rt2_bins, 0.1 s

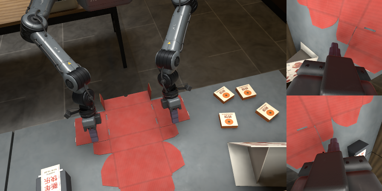R 715 -196 939, 42 -3 -91, 90 -5 42, 0. L 718 169 938, 44 3 -90, -90 -4 -44, 0. Base. Camera 1281 -35 1861, -62 8 -78, 22 97 -8

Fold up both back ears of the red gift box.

0 127 119 118 127 118 124 254 127 134 118 129 119 133 254 128 128 128
